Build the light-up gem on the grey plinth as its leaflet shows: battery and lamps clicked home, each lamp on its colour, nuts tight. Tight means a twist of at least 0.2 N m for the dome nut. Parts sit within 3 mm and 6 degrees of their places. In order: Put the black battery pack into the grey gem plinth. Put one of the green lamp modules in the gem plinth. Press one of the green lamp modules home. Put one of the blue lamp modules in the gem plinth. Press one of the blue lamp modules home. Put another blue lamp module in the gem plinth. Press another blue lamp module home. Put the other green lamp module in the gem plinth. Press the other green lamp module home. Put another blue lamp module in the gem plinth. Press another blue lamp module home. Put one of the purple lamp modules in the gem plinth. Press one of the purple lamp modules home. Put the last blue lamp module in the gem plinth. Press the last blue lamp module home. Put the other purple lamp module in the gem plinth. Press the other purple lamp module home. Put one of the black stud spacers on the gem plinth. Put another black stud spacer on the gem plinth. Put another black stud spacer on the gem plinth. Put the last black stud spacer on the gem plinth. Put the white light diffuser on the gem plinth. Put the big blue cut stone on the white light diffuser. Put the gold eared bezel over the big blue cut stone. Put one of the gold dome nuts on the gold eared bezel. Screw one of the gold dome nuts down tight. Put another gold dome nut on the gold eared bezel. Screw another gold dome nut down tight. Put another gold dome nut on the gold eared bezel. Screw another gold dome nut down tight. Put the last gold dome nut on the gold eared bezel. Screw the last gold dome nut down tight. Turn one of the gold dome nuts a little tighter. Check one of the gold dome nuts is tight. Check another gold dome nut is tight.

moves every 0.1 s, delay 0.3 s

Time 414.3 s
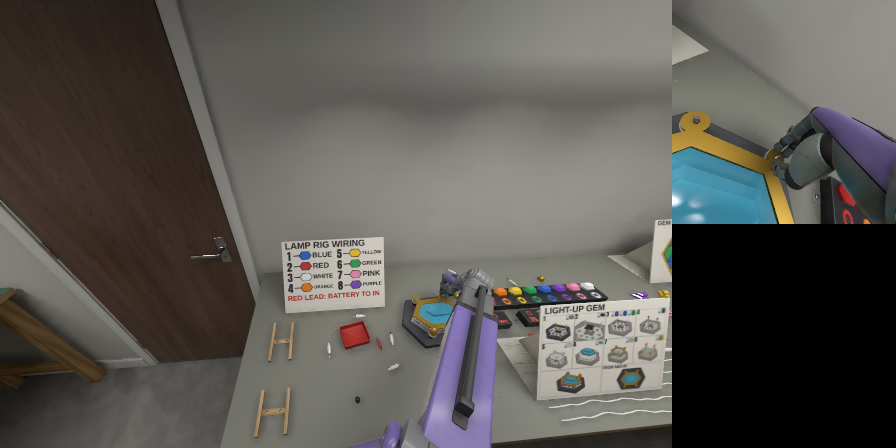C535 R609692401499600499515501599010t515535622i524561622m506560623r492531579l482532571e598638353

R500499501500558498500
R500499501500558498500
R500499500500558498500
R500499500499558499500
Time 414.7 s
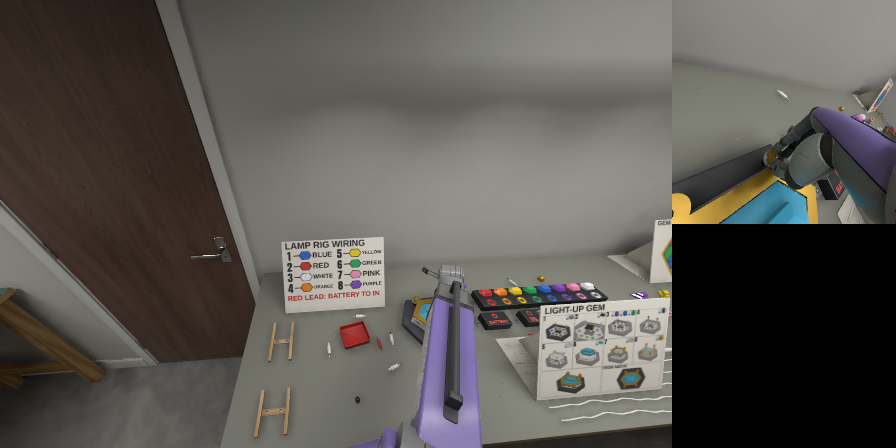C535 R609691401499600499579501561010t515535622i524561622m506560623r492531579l482532571e581638357

R501499500499558499500
R501499500499558500500
R500499500499558500500
R500499500499558500500
